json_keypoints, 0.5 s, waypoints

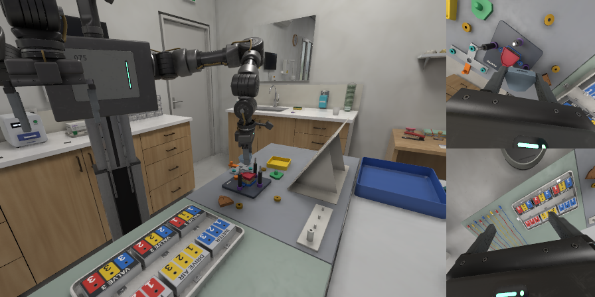R 459 -140 387, 0 0 -100, 0 100 0, 110. L 450 407 156, -6 13 -99, 60 -78 -14, 60. Camera 1003 -117 465, -76 55 -33, 60 80 -3
{"right": {"points": [459.5, -140.4, 507.2, 459.5, -205.4, 387.2, 459.4, -75.4, 387.2]}, "left": {"points": [457.2, 391.9, 274.3, 473.7, 376.2, 149.9, 425.5, 438.7, 161.2]}}

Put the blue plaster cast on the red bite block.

{"right": {"points": [459.5, -140.4, 506.8, 459.5, -205.5, 386.9, 459.4, -75.5, 386.8]}, "left": {"points": [443.3, 455.3, 257.0, 434.2, 413.3, 138.9, 412.3, 485.2, 138.9]}}
